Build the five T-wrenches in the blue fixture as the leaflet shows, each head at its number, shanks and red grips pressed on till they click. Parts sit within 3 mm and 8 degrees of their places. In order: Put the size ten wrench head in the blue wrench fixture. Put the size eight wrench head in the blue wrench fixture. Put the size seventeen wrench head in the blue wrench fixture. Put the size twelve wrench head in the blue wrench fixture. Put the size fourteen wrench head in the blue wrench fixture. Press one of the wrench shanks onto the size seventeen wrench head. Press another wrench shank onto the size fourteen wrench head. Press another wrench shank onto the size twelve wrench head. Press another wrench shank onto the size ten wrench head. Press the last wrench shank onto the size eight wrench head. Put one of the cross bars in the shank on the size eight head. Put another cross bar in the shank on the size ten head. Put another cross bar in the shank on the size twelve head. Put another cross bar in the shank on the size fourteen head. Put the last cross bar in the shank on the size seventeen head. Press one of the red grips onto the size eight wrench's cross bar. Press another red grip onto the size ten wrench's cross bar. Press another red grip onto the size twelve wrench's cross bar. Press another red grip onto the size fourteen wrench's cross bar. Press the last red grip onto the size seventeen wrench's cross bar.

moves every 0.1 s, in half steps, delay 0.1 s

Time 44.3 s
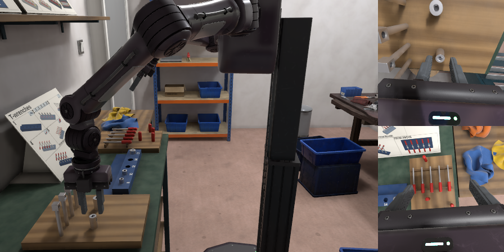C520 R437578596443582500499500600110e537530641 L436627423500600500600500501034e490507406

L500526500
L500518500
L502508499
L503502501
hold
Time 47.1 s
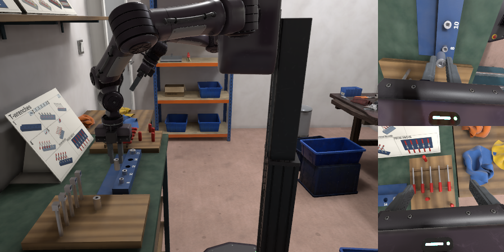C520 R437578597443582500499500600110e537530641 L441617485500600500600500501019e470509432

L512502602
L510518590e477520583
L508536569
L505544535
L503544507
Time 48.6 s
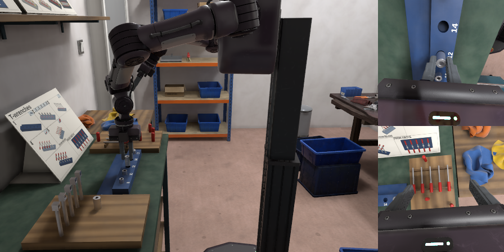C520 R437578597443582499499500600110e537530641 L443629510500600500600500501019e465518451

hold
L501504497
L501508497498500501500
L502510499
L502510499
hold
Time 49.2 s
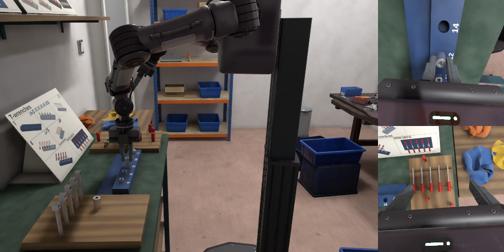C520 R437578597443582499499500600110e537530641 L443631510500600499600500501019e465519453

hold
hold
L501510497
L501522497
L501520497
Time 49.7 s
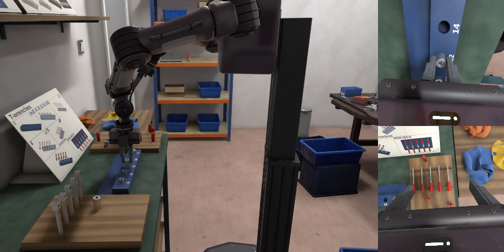C520 R437578597443582499499500600110e537530641 L443634510500600499600500501019e466521454

L501512497500500500515
hold
hold
hold
hold
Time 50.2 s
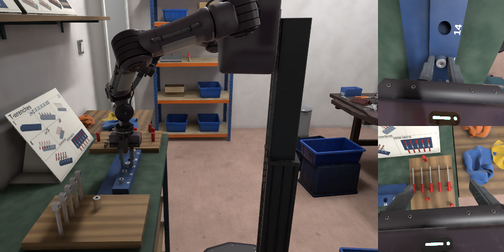C520 R437578597443582499499500600110e537530641 L443636510500600499600500501034e466522454

L504500498
hold
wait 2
L500472496
L499448487500500500503
L494444459e497460460
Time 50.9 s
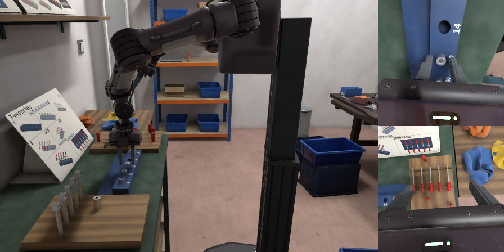C520 R437578597443582499499500600110e537530641 L443630509500600499600500501034e465519452

L491454427e504460441
L488474407
L486492398
L484500397
L485500399
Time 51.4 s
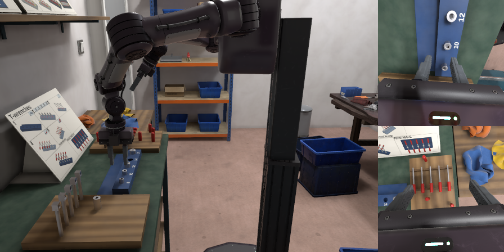C520 R437578596443582499499500600110e537530641 L439624484500600499600500501037e470512432

L486498397e527482444
L486498398e528484450
L485498399e526488457
L485500401502500499500e528490461
L488500411e522496470
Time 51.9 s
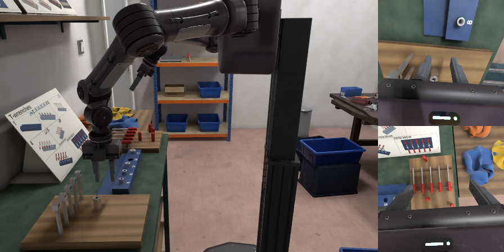C520 R437578597443582500499500600110e537530641 L434624456501600500600499501037e478508418

L491504427e519500478
L494506454e506504493
L497508475e499502503
L500506491499500503500
hold
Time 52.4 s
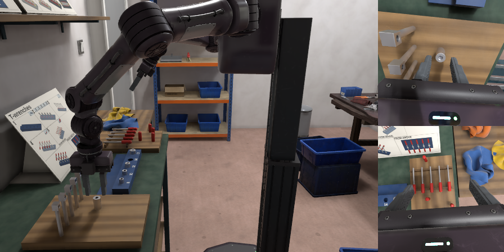C520 R437578596443582500499500600110e537530641 L432626444500600500600500501037e481508414

L503498501
L502498499500500500500
hold
L503500501
L501512502
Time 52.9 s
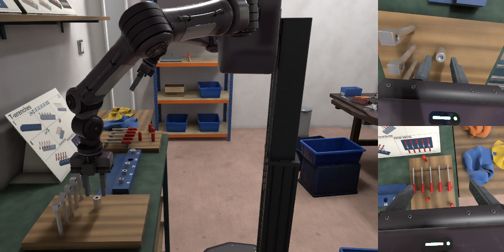C520 R437578596443582500499500600110e537530641 L433626444500600500600500501037e481508414

L500526500
L502524499
L502516499500500500500
hold
L503500501
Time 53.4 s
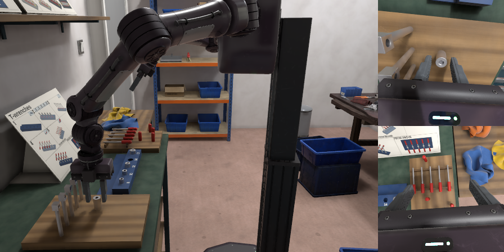C520 R437578596443582500499500600110e537530641 L432632444500600500600500501037e480511416

L503498501500500500463
hold
hold
hold
hold
hold
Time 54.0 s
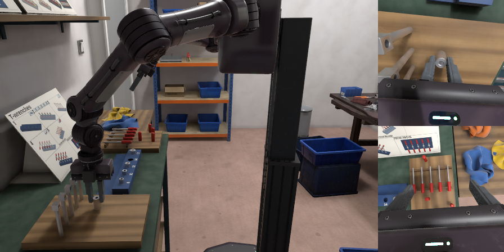C520 R437578596443582500499500600110e537530641 L432632444500600500600500501021e480511416

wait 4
L503498501
hold
hold
L503472501
L504444505
L505432526
L510436550
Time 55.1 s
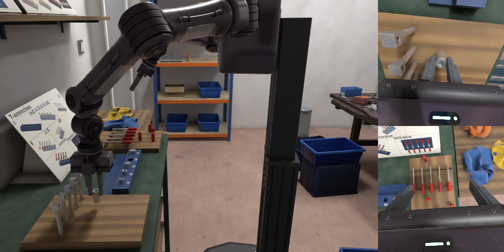C520 R437578596443582500499500600110e537530641 L433622447500600500600500501021e482507413

L513458576e478486523
L515484594e465496543
L514498603
L514500603
L518498602
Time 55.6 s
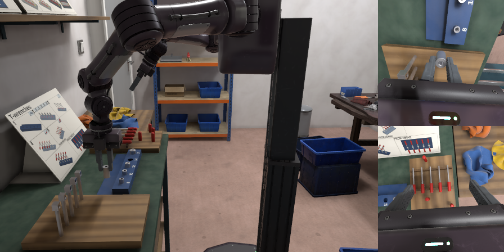C520 R437578597443582500499500600110e537530641 L436617472500600500600500501021e474506423

L519498599
L517498600e465510573
L515498601
L515498601
L517498600
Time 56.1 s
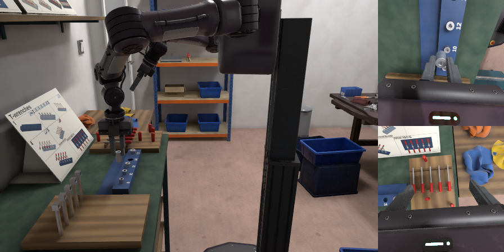C520 R437578597443582500499500600110e537530641 L440617500501600500600499501021e466510442

L515498599
L517502594
L514522577e496522581
L510542555e501526570
L505546526
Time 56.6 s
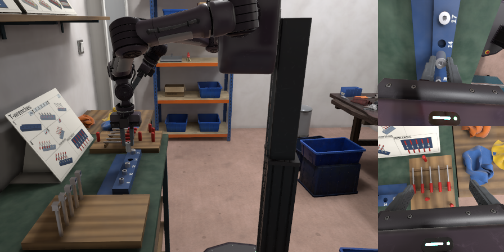C520 R437578597443582500499500600110e537530641 L443622524501600499600499501021e464516463

L503538503
L502524495
L502512495
L501504497
L502500499
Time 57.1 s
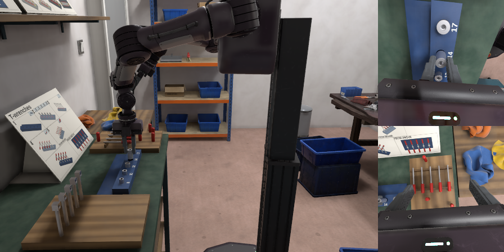C520 R437578597443582500499500600110e537530641 L443629525500600500600500501021e464519465

hold
hold
hold
hold
L500498496
L500498496
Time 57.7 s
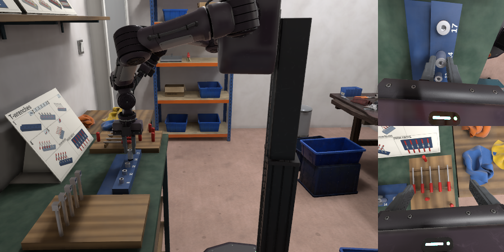C520 R437578597443582500499500600110e537530641 L443629525500600500600500501021e464520466

L502498495
hold
hold
hold
L501500497498500501500
L501504497
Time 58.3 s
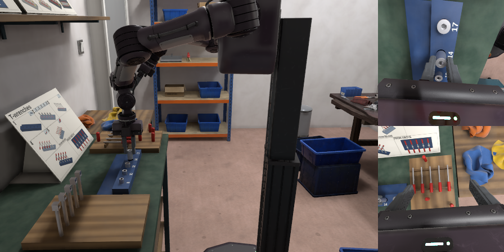C520 R437578597443582499499500600110e537530641 L443629524500600500600500501021e464520466

L504510498
L504510498
L504506498
hold
L501498497
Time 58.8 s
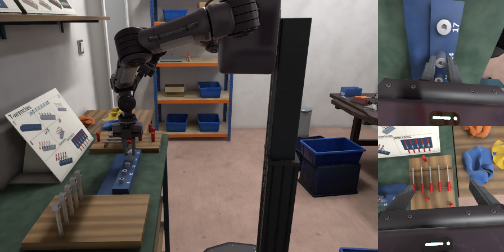C520 R437578597443582500499500600110e537530641 L443631524500600499600500501021e465521467

hold
L501500497
L501510497
L503518497
L503518497
L501514497500500500515
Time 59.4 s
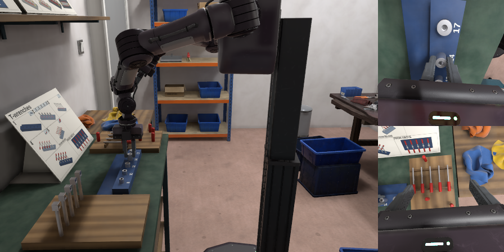C520 R437578597443582499499500600110e537530641 L443634524500600499600500501021e466523468

hold
hold
hold
hold
hold
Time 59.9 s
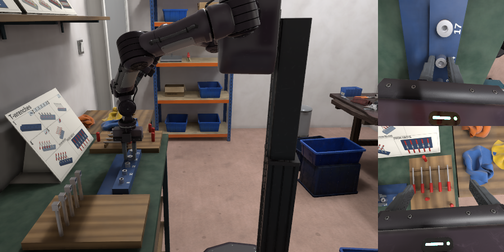C520 R437578597443582499499500600110e537530641 L443636524500600499600500501036e466524468

L504498498
hold
hold
hold
L501470497
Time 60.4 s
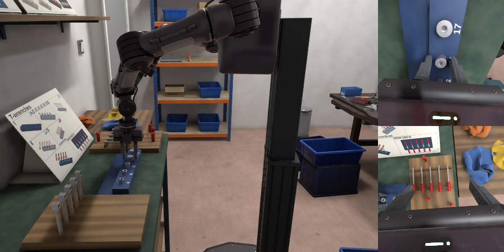C520 R437578597443582499499500600110e537530641 L443636524500600499600500501036e466524468

L500440496
L496416486
L492406473500500500495e487442466
L482416447
L473438422
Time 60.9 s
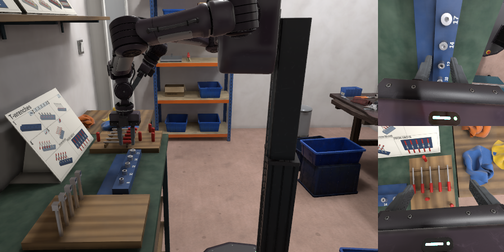C520 R437578597443582499499500600110e537530641 L440615518500600499600500501031e463510457

L466464408
L461484401
L461496397
L462498399e515488447
L462500399e518484452
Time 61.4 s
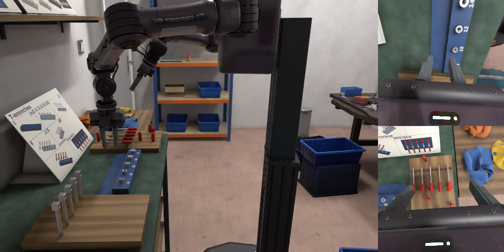C520 R437578597443582500499500600110e537530641 L430610491500600499600500501031e467505438

L462498399
L462498399502500499500
L465500400
L467500409
L472500425
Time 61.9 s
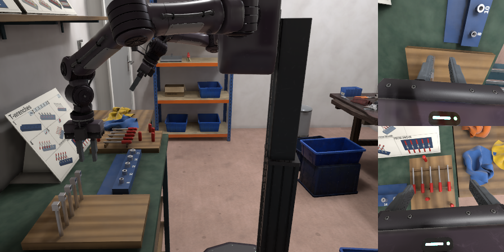C520 R437578596443582500499500600110e537530641 L419610464501600500600499501031e472504427

L481500449
L491500471
L499500487
hold
hold
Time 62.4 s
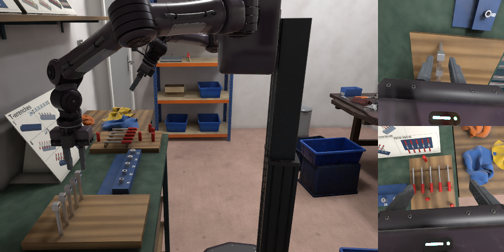C520 R437578597443582500499500600110e537530641 L416610456501600500600499501031e473504425

hold
L502498499
L502510499
L503532501
L503542501e490522522
L501534502501500502500e491514519
L502520499
